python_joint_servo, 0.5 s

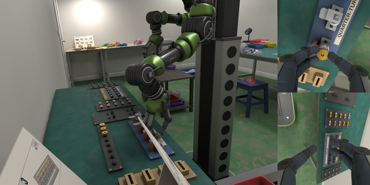R joints -10 -46 143 0 -108 2, 224 -198 249, 47 7 -88, 87 12 48, 26, tips 0 -22 145, 12 21 147, -12 21 147. L joints 24 14 63 -8 -114 -13, 437 389 70, 4 0 -100, -98 -19 -4, 16, tips 0 16 145, 12 -17 147, -12 -16 146. Torso joints 830. Base. Camera 707 1006 450, -30 -90 -31, -94 33 -6
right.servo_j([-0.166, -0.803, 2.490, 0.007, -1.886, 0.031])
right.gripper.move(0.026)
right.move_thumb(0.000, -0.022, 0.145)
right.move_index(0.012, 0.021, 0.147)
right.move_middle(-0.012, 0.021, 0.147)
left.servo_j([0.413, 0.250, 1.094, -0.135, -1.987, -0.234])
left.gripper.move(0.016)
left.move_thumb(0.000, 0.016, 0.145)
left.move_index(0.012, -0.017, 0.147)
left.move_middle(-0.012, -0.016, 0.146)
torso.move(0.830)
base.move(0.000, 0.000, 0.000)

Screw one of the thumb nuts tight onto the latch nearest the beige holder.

right.move_index(0.012, 0.020, 0.147)
left.servo_j([0.284, 0.116, 1.267, -0.647, -1.606, -1.218])
left.gripper.move(0.001)
left.move_thumb(0.000, 0.008, 0.142)
left.move_index(0.012, -0.010, 0.144)
left.move_middle(-0.012, -0.009, 0.145)
